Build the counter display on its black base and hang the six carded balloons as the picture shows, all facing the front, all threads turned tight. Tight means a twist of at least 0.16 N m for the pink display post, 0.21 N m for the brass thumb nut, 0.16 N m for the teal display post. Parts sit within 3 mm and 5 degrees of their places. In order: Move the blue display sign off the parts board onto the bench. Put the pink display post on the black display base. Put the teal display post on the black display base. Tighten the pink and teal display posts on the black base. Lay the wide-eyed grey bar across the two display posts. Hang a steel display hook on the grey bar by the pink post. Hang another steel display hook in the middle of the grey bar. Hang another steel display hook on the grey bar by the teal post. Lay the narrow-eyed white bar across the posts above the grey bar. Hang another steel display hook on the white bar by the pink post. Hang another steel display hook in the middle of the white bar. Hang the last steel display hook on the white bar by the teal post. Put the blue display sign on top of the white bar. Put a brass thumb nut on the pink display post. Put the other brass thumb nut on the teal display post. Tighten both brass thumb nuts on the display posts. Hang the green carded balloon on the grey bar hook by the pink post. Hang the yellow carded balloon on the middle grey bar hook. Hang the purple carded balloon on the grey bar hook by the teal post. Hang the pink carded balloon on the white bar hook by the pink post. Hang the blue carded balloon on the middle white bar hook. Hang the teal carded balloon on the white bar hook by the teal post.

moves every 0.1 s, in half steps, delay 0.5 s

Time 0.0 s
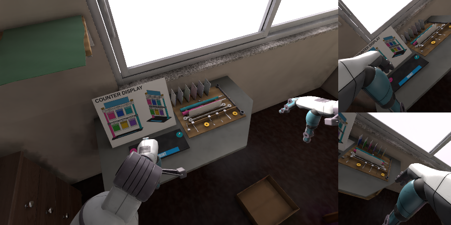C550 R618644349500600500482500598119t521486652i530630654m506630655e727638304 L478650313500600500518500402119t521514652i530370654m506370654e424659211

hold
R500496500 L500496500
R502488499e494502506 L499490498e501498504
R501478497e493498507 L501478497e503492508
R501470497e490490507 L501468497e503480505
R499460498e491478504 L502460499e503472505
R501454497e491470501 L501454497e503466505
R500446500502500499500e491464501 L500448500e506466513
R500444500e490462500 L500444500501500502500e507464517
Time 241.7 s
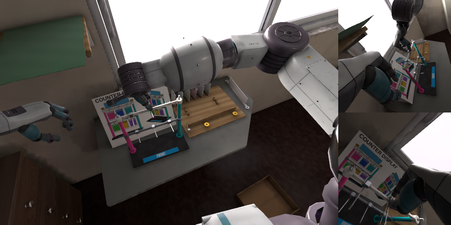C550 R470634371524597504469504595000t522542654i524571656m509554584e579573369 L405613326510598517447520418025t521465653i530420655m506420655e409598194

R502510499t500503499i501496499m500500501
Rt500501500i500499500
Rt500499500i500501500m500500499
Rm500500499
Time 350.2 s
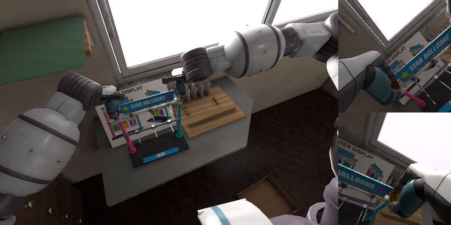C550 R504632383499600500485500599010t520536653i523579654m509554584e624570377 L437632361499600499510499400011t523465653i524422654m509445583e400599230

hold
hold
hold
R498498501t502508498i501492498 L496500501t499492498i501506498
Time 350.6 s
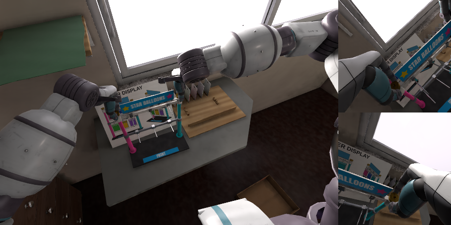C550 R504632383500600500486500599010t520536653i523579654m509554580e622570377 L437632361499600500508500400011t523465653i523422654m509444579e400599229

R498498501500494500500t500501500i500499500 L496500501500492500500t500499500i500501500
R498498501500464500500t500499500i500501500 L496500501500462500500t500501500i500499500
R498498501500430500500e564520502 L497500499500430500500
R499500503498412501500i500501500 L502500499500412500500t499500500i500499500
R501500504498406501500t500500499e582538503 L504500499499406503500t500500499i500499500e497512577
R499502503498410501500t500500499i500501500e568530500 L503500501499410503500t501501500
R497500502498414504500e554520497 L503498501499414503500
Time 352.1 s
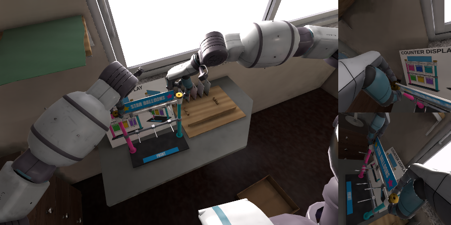C550 R503631383501600501407501537015t521532653i523579655m509554591e643579377 L437631361500600501591500459014t521466653i523419655m509446592e401603254

R499500496502592499500t502511498i501489497m500500496 L496500498502592499500m500500496
R499500498502594499500t503512497i502487496m500500496e421458498 L497502502503594498500m500500496
R499500498503592498500m500500496 L497502502502592496500m500500496
R499500498503572498500t502506499i501493499m500499500 L496500501502572496500t500493498i501506498m500500499
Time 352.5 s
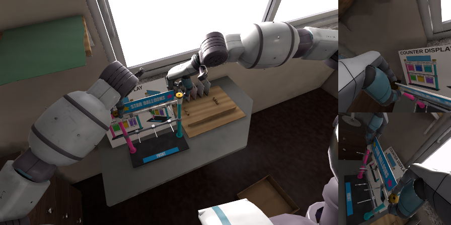C550 R503631384500600500415501552012t521534653i523578655m509554591e641578378 L437632361500600500582500443011t522465653i524422654m509446590e400603247

Rt500499500i500501500m500500503 Lt500499500i500499500m500500502
R498500501501492497500m500500503e503490498 L498502501503490498500t499500500
R500500500501448497500t501499500i500501500 L500500500502448499500t499501500i500499500
R501498502502420499500t501499500i500501500 L502500499500420500500i500499500
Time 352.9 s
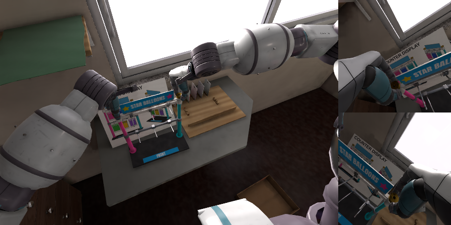C550 R504631383499600499463501593011t520535653i523578654m509554586e628571377 L437632361498600499533499405011t524465653i524422654m509446585e400600232

R502500503500408500500t500499500e583536502 L503498501500408500500t500501500e498508572
R499500503498406501500t500498500i500501500e577532499 L504498502501408502500t501501500i500499500
R498500501497412502500t500499500e559524499 L503496501499412503500
R497498502498418504500t502501500i500499500m499501505 L502500499497418502500t498498499i499499500m499500507
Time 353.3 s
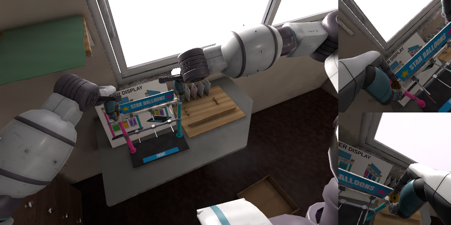C550 R503631383500600500477500597013t519533653i523580655m509553588e627570377 L437632361500600500519500402013t524466654i524420654m509446586e400600231

R497498502498442504500t501505500i500496500e527526501 L500500500497442502500t498494500i500503501
Rt501505500i500495500m500501504 L502502499497474502500t498499500i500504500
Rt500499500i500495500 Li500505500
Rt501504499i501496499 Lt501496499i500504499m500499500
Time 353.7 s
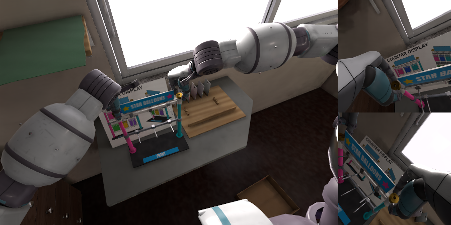C550 R503631383502600501424501565015t520532653i523581655m509554588e640576377 L437631361501600501573500431015t523468654i524419655m509446586e400601245

R502502499500524500500t501510498i501491497m500500496 L498500501498524501500t501490498i501508498m501500497
R503502501500558500500t502516496i502487495 L499502503500558500500t501486497i501511497m501501496
R502500496500582500500i502488496 L499500498500582500500t501486497i501511497m500500496
R499500496502594499500i502487496m500500496 L495500496502594499500t501485496i501511496m500500496
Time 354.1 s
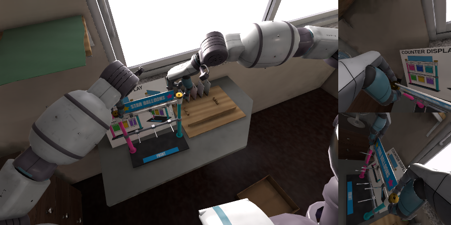C550 R503631383500600500407500537014t521533653i523579655m508554593e643579377 L438631361501600501591500459014t521467654i524419655m508446593e401603254

R499498498502596499500m500500496e424516513 L496502501502598499500i502512496m500500496
R499500498502596499500t503513497i502486496m500500496 L496502501503596498500m500500496
R500500500502582499500t502509499i501491498m500500499 L495500503503582498500t499491498i501508498m500500498
R499498498504548495500t501502500i500498500m500500502 L496500501505548497500t499498500i500502500m500500502
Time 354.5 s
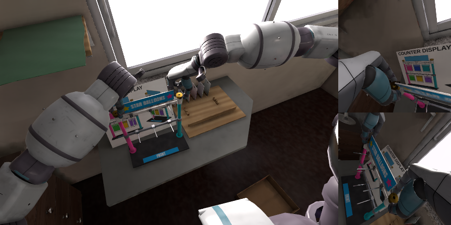C550 R503631384500600499419500559012t521534653i523578654m509555589e640575377 L437632361500600499578500437011t522465653i523422655m509446590e400602245

R497500499502506496500t501500500i500501500e486486497 L496500501502506496500t499500500i500499500
R498500501501460497500t501500500 L497500499501458497500t499500500
R499500503500426500500t501499499i500501499 L503500501500426500500t500501500i500499500
R502500503500408500500e579534502 L504500499500408500500t500501500i500499500e497508560
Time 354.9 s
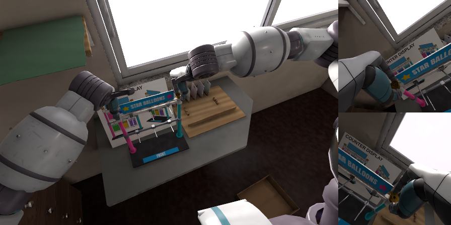C550 R504631383498600499473501596011t520535653i524578654m509555585e626577379 L437632361498600499522499403011t524465653i523422654m509446585e400600231

R502500503500404500500t500499499i500501499 L504498499500404500500t500502500i499498500
R498498501498408501500i500501500e563520496 L502498499499406503500
R497502499497412502500t501498501i500503501m500500504e548520496 L503500501498412504500t498498499m500500504
R497498502498436504500t501502501i500499501m500500506 L501500502498436504500t498494499i500504500m500500505
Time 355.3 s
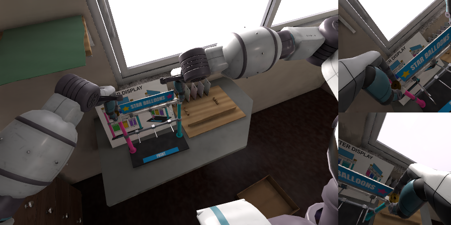C550 R503631383501600500467500594014t520533653i523580655m509555587e629577379 L436632361500600500528500404013t523466654i523420655m509446587e400600232

R499500503498470504500t501503501i500497501 Lt499494500
Rt500505500i500495500 Lt500499500i500505500
Rt500499500i500494500 Lt501498499i500502499
R499500498500522500500t500503499i500496499e494506502 L499502498500522500500t502492498i501508498m500500498
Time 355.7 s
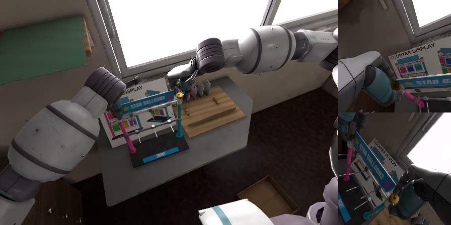C550 R503631383502600501417501555016t520532652i523581654m509555587e641581378 L437632360501600501581500441016t523468654i523418655m509446588e400603249

R500500500500554500500t501507499i501492498m500500497 L498502501500554500500t502489497i502509497m500501496
R501500497500580500500t502514497i502489496m500499496 L497500499500580500500t501493499i501506499
R501498497502594499500t503516497i502487496e448460501 L496500498500592500500t500491498i501506498m500500496
R501500497502598499500m500500496e428456500 L496500498501598497500t500490498i501507498m500500496
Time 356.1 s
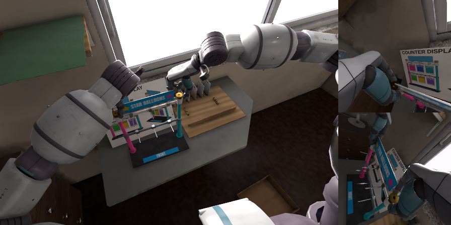C550 R503631383500600501407500537014t521533653i523580655m509555593e643584378 L437631361500600501591501459013t520467654i523420655m509446592e401603255

R499498498502596499500i502486496m500500496 L496502501502596496500t499489497i501509497m500500496
R499498498503584498500m500500496e416466497 L497500502505584497500t499488497i501511497m500500496
R499498498503552498500m500500496 L497500502503552498500t499487497i502512497m500500496
L496500501503520498500m500500496
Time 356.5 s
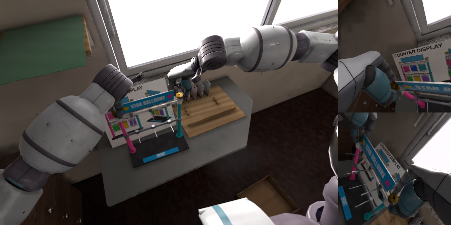C550 R503631383500600499429501570012t520534653i523578655m509554590e637581379 L437632361499600499568500426011t522466653i524421655m509447589e400601241

Rt505514496m500500496 Lm500499497
Lm500499498
Rt503510498i501490498m500500498 Lt499490498i501508498
Rt500503500i500497500m500500501 Lt500497499i500502499m500501501
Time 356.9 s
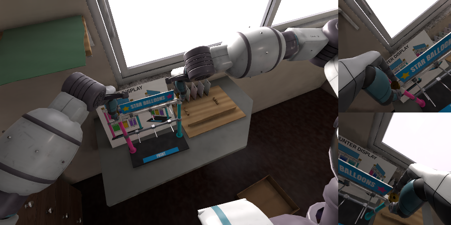C550 R504632383499600500482500598011t519535653i523578655m509554586e624575378 L437632361499600499513500401011t523465653i523422654m509447584e400599230

R497498499500492500500t499500500i500501500m500500502 L498500501500492500500t500501500i500499500
R496500501500460500500t500499500 L498500501500460500500
R497500502500428500500i500500499e567520503 L499500498500428500500t500501500i500499500
R501500502500410500500t500499500i500500499 L502500499500410500500e497510560
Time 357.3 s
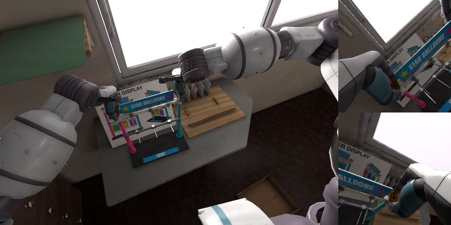C550 R504632383500600500486500599011t520535653i523578655m509554581e623574378 L437632361499600500509500400011t523465653i524422654m509446580e400599229

R502500503498404501500t500498500i500502500 L504498499498404501500t501501500i500499500
R501502502497406502500t500497500i500504500e570524496 L504498502498406501500t501501500i500499500
R499502503497412502500t500498500 L503500501498412504500
R497498502498434504500t502506500i500496500m499500510 L502500499498434504500t498496500i499502500m499499512
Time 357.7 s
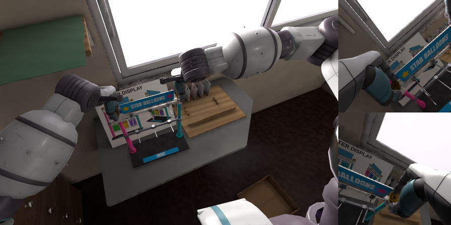C550 R503631383501600501468500595015t519533653i523580655m509554583e629576378 L437632361500600500526500404014t523467653i524420655m509447581e400600232

R498502501498466504500i500495500 L502500499498466504500t498495500i499503500
Rt502507500i500495500 Li500504500
Rt501502500i500499500 Lt500497499i500503499m500499502
R499500498500520500500t501506498i501494498m500500499e496498501 L499500498498520501500t501492498i501507498m500500497
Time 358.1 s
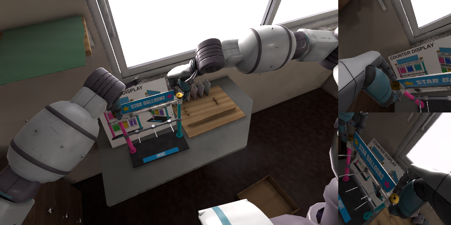C550 R503631383502600501417501556018t519530653i523583655m509554583e641581378 L437632361502600501580500440015t523468653i524419655m509447581e400603249

R500502500499552498500t502511497i502488497m501499496 L498502501499552498500t502486496i502513496m500501496
R501500497500578500500t502515496i502485496 L497502499499578498500m500500496
R499498496502592499500m500500496 L496500498502592499500t501486497i502512497m500500496
R499500496502598499500m500500496 L496500498502596499500m500500496
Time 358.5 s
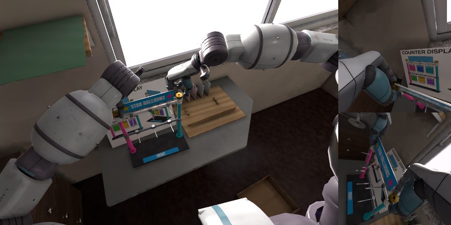C550 R503631383500600501407500536013t520534654i523580655m508554593e643584378 L437631361500600501591501459014t521467654i523420655m508446593e401604255

R498500497502596499500t504514497m500500496e412462499 L496502501503596498500t499486497m500500496
R498500497502588499500t503510498i501490497m500500498 L495502503503588498500t499490498i501509498
R496498498503556498500t501504499i500497499m500500501 L494500502503554498500t499497499i500503499m500500501
R496500501502516496500t500499500i500501500m500500503 L496502501502514496500t500500499i500499500m500500503
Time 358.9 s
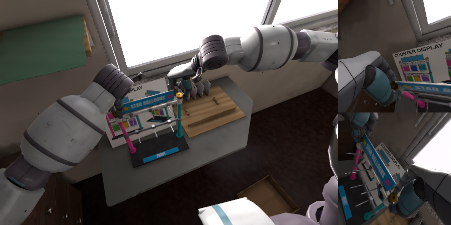C550 R504631384500600499422500563010t520535653i523578655m509554590e640581378 L438632361500600499575500433011t523465653i523422654m508446589e400603246

R497500502501468497500e529498500 L498502501501468497500
R498500501499432498500t502499500i500501500 L500500500502432499500t500501500i500499500e496500529
R498500501500410500500 L502498499500412500500i500499500
R499498503501402502500t501498500i500502500e582538500 L502496499501404502500t501501500i500498500
